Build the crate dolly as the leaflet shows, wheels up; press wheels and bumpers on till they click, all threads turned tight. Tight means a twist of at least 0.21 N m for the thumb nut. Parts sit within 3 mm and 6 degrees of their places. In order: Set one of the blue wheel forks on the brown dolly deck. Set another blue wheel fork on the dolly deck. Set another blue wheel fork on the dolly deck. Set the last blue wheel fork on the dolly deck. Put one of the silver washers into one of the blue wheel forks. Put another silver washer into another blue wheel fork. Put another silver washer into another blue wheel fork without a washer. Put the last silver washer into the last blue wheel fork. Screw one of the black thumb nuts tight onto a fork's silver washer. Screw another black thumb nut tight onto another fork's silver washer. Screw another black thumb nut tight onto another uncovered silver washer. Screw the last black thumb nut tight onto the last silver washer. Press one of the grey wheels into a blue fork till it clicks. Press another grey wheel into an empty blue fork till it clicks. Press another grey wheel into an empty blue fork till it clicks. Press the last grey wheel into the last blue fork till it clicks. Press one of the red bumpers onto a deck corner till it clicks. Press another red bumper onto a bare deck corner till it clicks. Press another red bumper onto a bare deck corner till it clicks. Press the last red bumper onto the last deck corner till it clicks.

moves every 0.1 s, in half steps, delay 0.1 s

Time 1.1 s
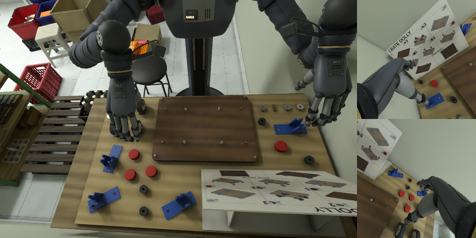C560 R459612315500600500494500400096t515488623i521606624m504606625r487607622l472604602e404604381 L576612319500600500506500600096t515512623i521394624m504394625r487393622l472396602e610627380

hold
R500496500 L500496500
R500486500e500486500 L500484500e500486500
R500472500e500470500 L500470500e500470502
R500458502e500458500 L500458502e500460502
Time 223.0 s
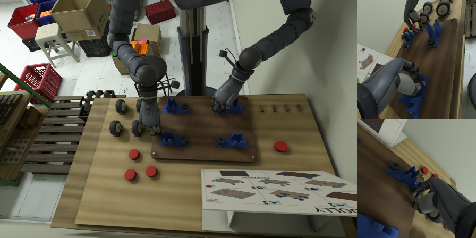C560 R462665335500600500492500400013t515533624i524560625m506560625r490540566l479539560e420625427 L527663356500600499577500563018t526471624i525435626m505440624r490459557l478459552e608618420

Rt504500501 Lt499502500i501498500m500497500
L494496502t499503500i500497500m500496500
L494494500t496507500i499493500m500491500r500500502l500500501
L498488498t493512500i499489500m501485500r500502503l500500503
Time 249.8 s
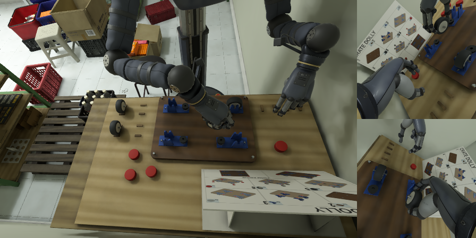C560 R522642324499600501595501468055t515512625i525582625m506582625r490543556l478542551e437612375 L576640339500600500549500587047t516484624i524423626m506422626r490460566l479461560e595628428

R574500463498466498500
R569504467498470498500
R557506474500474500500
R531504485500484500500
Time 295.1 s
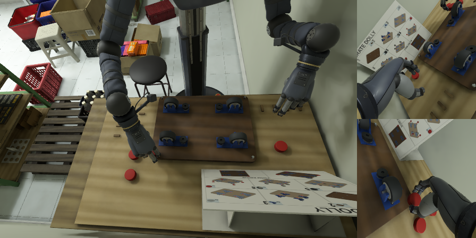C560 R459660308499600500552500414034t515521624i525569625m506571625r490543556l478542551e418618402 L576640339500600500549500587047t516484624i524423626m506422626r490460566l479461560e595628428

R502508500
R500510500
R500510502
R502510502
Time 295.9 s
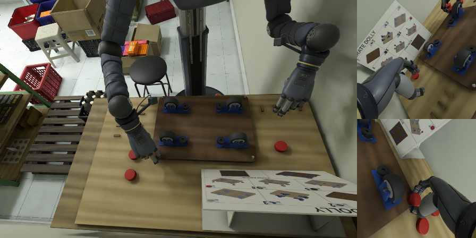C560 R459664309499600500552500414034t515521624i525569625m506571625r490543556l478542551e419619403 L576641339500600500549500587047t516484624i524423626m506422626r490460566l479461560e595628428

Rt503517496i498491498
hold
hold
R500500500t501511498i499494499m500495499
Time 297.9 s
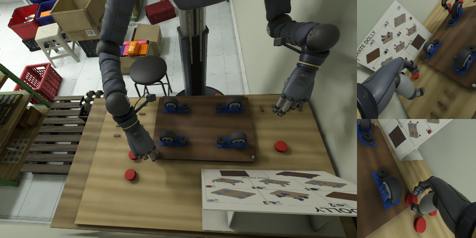C560 R459660309500600500552500414019t515529624i524562625m506563625r490540566l479539560e417618402 L576641339500600500549500587047t516484624i524423626m506422626r490460566l479461560e595628428

Rt501511497i499495499m500494498r500500499l500500499
Rt500503500i500499500m500499500r499500500l501500500
Rt501511497i499495498m500495498r500500499l500500499
R500502500t499497501i501502501m500502501r500500501l500500501
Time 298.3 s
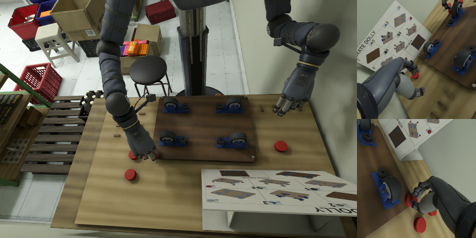C560 R459660309500600500552500414010t516535623i523560625m506559624r490540566l479539559e417618402 L576640339500600500549500587047t516484624i524423626m506422626r490460566l479461560e595628428

R500512500t499497501
R500522500
R500524502i500501500
R498534502
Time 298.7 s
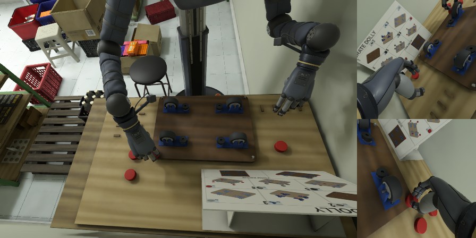C560 R459661308501600499552499414012t515533624i524560625m506561625r490540567l479539560e418618402 L576640339500600500549500587047t516484624i524423626m506422626r490460566l479461560e595628428

R498542502t500498501i500503501m500502501
R498546502e514514509
R498548502
R498544502t500497502i500503501
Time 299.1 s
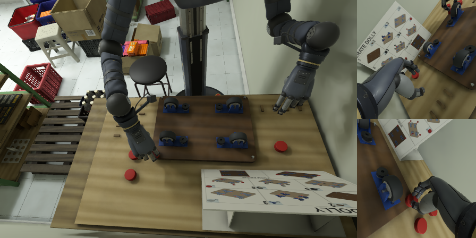C560 R459661308501600498552498414012t515533624i523560625m506561625r490540567l479539560e419619402 L576640340500600500549501587047t516484624i524423626m506422626r490460566l479461560e595628429

R498528502m500502501
R498510500t500496502i500504501
R500498500m500502500
R500492502t500495501i501503500
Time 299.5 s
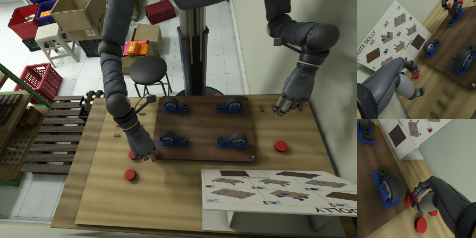C560 R459660308500600501552501414017t515531625i523564626m506563626r490540567l479539560e418619402 L576641338500600500549500587047t516484624i524423626m506422626r490460566l479461560e595628428

R500490504t499496501i501500500
Rt500500499i500498500m500499500
Rt500502499i500498500
hold
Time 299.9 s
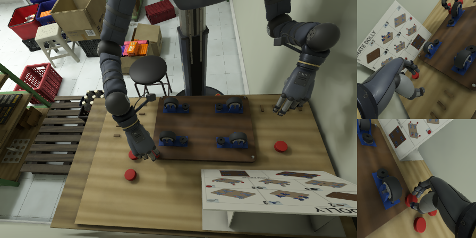C560 R459659309500600500552500414017t515531625i524563626m506563625r490540567l479539560e418619402 L576640339500600500549500587047t516484624i524423626m506422626r490460566l479461560e595628428

hold
hold
R483490487500510500500t500492500i500508500m500508500
R465480471500520500500t500484500i500516500m500516500
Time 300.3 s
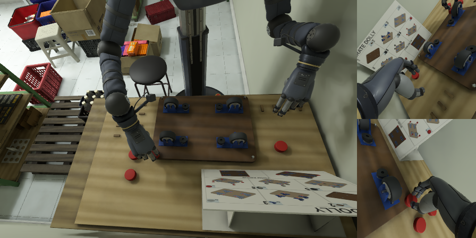C560 R458659308500600500549500413019t515530625i524564626m506564625r490540567l479539560e418619402 L576640339500600500549500587047t516484624i524423626m506422626r490460566l479461560e595628428

R450484458500528500500t500481500i500519500m500519500
R442494450500534500500
R438504451500536500500
R440508453498534500500
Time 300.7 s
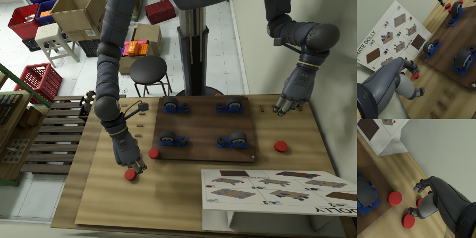C560 R445657297501600501527500404056t515512625i524582626m506583626r490540567l479539560e420617397 L576640339500600500549500587047t516484624i524423626m506422626r490460566l479461560e595628428

R448518458498530502500
R459526468500524502500
R477518481500514500500
hold
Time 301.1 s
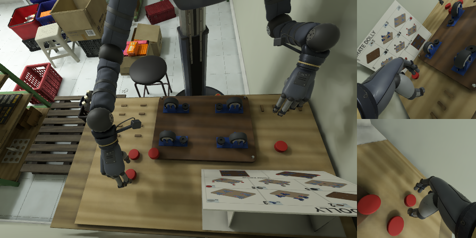C560 R436661290501600500509500400057t515511625i524583626m506583626r490540567l479539560e423617393 L576641339500600500549500587047t516484624i524423626m506422626r490460566l479461560e595628428

hold
hold
hold
R500516500500500502500
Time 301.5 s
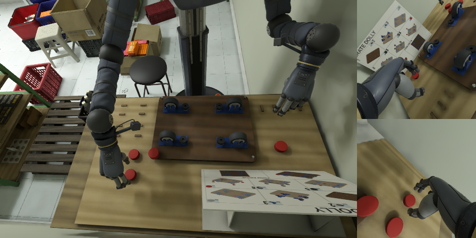C560 R436661290500600500509500400057t515511625i524583626m506583626r490540567l479539560e423617393 L576640339500600500549500587047t516484624i524423626m506422626r490460566l479461560e595628428

R500530500
R502532500
R502526500
R500518500
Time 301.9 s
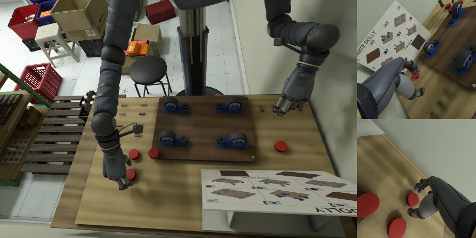C560 R437667290500600500509500400057t515511625i524583626m506583626r490540567l479539560e424618393 L576640339500600500549500587047t516484624i524423626m506422626r490460566l479461560e595628428

R500510500
hold
hold
R500500502
hold
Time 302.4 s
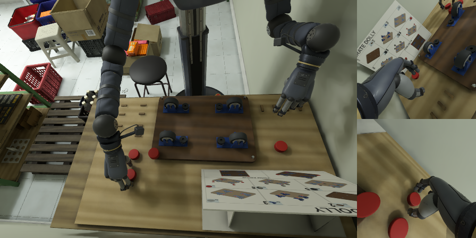C560 R437669290500600500509500400057t515511625i524583626m506583626r490540567l479539560e425619393 L576640339500600500549500587047t516484624i524423626m506422626r490460566l479461560e595628428

Rt500506500i500496500m500496500
Rm500495500
Rt500506500i500495500m500495500
Rt500504500i500494500m500495500
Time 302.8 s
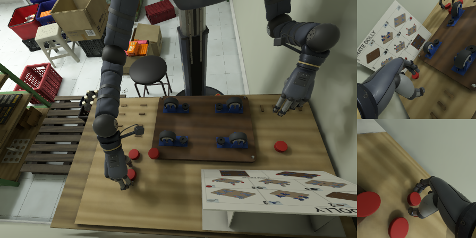C560 R437669290500600500509500400047t515516625i524579626m506578626r490540567l479539560e425619393 L576640339500600500549500587047t516484624i524423626m506422626r490460566l479461560e595628428

Rt500504500i500494500m500495500
Rt500504500i500494500m500495500
Rt500504500i500493500m500495500
Rt500501500i500493500m500494500
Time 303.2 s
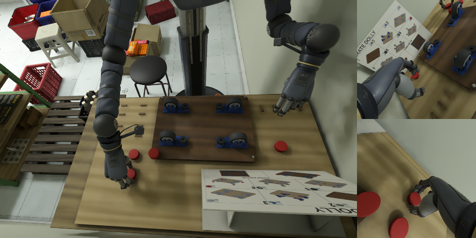C560 R437669290500600500509500400037t515520625i524572626m506573626r490540567l479539560e425619393 L576640339500600500549500587047t516484624i524423626m506422626r490460566l479461560e595628428

Rt500504499i499497499m500498499r500500499l500500499
Rt501512497i499496498m500497498r500500498l500500498
Rt502519496i499494498m500495498r500500497l501500497
Rt502519496i499492498m500493498r500500497
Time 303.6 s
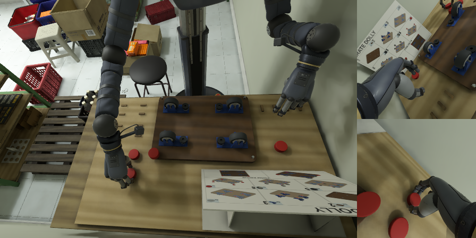C560 R437669290500600500509500400035t515522624i524571625m506572625r490540565l479539558e425619393 L576640339500600500549500587047t516484624i524423626m506422626r490460566l479461560e595628428

Rt501517496i499490498m500492498r500500497l501501497
Rr500500497
Rr500500497l501500498
Rr500500497l500500498
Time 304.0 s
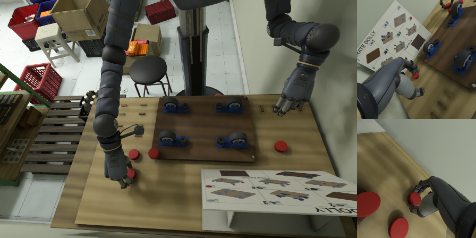C560 R437669290500600500509500400034t515522624i524570625m506571625r490540561l479540555e425619393 L576640339500600500549500587047t516484624i524423626m506422626r490460566l479461560e595628428

hold
R500494500r500501497l500500498
R500470500
R500442502l500501498
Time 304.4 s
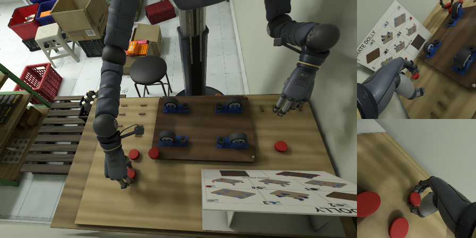C560 R437666290500600500509500400034t515522624i524570625m506571625r490541558l479540553e424618393 L576641339500600500549500587047t516484624i524423626m506422626r490460566l479461560e595628428

R505424514500504500500
R511422532500512500500r500501499
R521442561500522500500
R528466587500530500500
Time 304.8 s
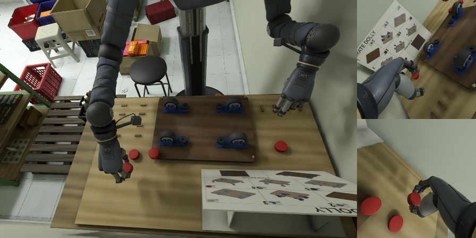C560 R439651297500600500500500400034t515522624i524570625m506571625r490542557l478541551e420619398 L576641339500600500549500587047t516484624i524423626m506422626r490460566l479461560e595628428

R532482599500534500500r499501499l500501499
R534490603502536500500
R534496603502536500500e537536570
R534500601502536500500e543534570
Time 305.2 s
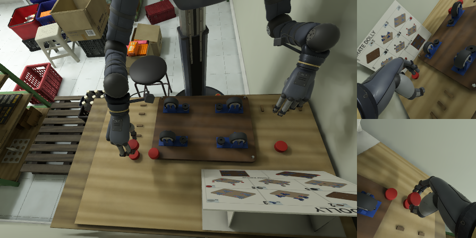C560 R446648320500600499474499403034t515522624i524570625m506571625r490542556l478542551e425626415 L576640339500600500549500587047t516484624i524423626m506422626r490460566l479461560e595628428

R534502601502536500500e543526570
R534504601502536500500e543522570
R536508603502536500500e547518572
R536510603502536502500e549514574
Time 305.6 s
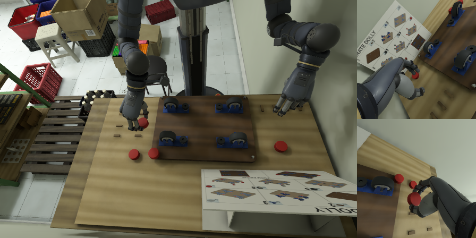C560 R452648339500600499451499413034t515522624i524570625m506571625r490542556l478542551e434631431 L576641339500600500549500587047t516484624i524423626m506422626r490460566l479461560e595628428

R534514601502536502500e549506578
R534518599502536500500e531498573
R534524597502534500500e515490567
R532532591502532500500e519488569
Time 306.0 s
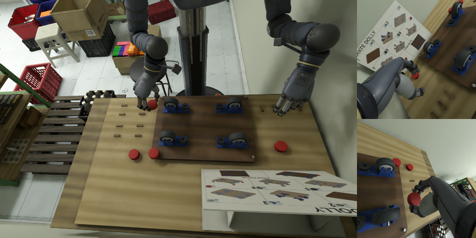C560 R461652364499600500427499431034t515522624i524570625m506571625r490542556l478542551e441631447 L576641339500600500549500587047t516484624i524423626m506422626r490460566l479461560e595628428

R525540573502526500500e525486563
R518544549502518500500e520488549
R509528526
R502510508
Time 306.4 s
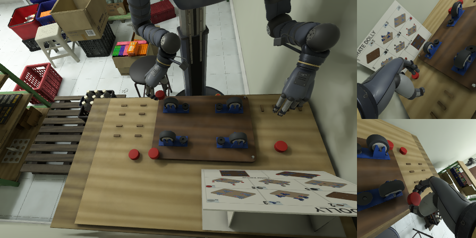C560 R465659375500600500418500442034t515522624i524570625m506571625r490542556l478542551e445628458 L576640339500600500549500587047t516484624i524423626m506422626r490460566l479461560e595628428

hold
hold
Rt503517497r500501500
hold
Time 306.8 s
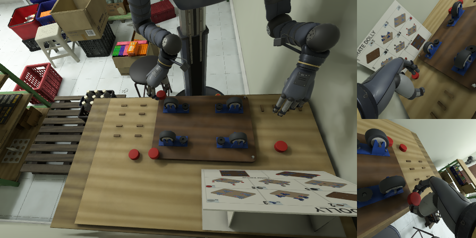C560 R464660375500600501418500442034t515522624i524570625m506571625r490542556l478542551e445628458 L576641339500600500549500587047t516484624i524423626m506422626r490460566l479461560e595628428

hold
R500504498
R500506498
R500508500
